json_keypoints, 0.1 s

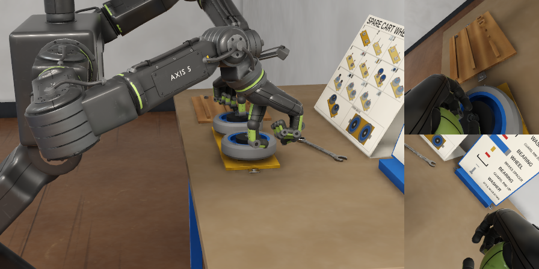R 425 -364 120, 0 0 -100, 96 27 0, 13, tips 18 27 107, 17 67 107, 7 43 74, -10 40 66, -22 39 59. L 423 105 47, 0 0 -100, 18 -98 0, 7, tips 18 -31 106, 18 -63 108, 6 -43 74, -10 -40 66, -21 -39 60. Base. Camera 200 -1458 508, 8 95 -31, 100 -9 -2
{"right": {"points": [425.4, -364.4, 239.8, 409.0, -368.9, 119.9, 440.8, -360.0, 119.7], "thumb": [17.5, 26.8, 106.9], "index": [17.3, 66.6, 107.4], "middle": [6.6, 43.1, 74.0], "ring": [-9.5, 40.2, 65.6], "little": [-21.6, 39.3, 59.4]}, "left": {"points": [422.1, 104.2, 166.8, 425.0, 91.2, 46.7, 420.2, 118.2, 46.8], "thumb": [17.9, -30.8, 106.0], "index": [17.8, -63.4, 107.8], "middle": [6.3, -43.1, 74.2], "ring": [-10.1, -40.5, 66.0], "little": [-21.0, -39.0, 59.8]}, "base": [0.0, 0.0, 0.000]}

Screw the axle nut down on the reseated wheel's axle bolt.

{"right": {"points": [425.5, -364.3, 239.8, 408.8, -369.1, 119.9, 441.2, -360.0, 119.7], "thumb": [17.0, 26.5, 106.2], "index": [17.0, 66.7, 107.4], "middle": [6.5, 43.2, 74.0], "ring": [-9.5, 40.2, 65.7], "little": [-21.3, 39.5, 59.6]}, "left": {"points": [423.2, 103.4, 166.8, 425.8, 91.1, 46.8, 421.4, 116.4, 46.9], "thumb": [17.9, -30.8, 107.0], "index": [18.8, -58.4, 107.8], "middle": [6.3, -43.2, 74.4], "ring": [-10.1, -40.5, 65.9], "little": [-21.4, -39.3, 59.1]}, "base": [-0.1, 0.1, 0.000]}
